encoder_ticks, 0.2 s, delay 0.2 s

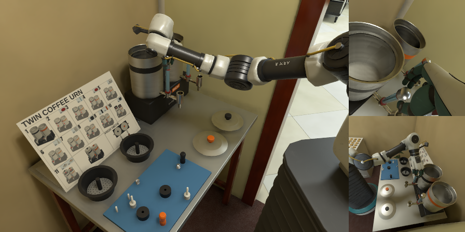R joints 34 48 68 1 -109 85, 381 -681 305, 0 0 -100, -42 -91 0, 34, tips 15 23 125, 24 71 125, 6 72 125, -10 40 66, -21 39 59. Torso joints 449. Base. Camera 474 291 833, -10 -76 -64, -99 12 1
2435,2594,2819,2062,812,3018,34,15,23,125,24,71,125,6,72,125,-10,40,66,-21,39,59,449,0,0,2048

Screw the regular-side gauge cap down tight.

2155,2800,3045,2375,1000,2951,34,14,23,125,24,71,125,6,72,125,-10,40,66,-21,39,59,450,0,0,2048
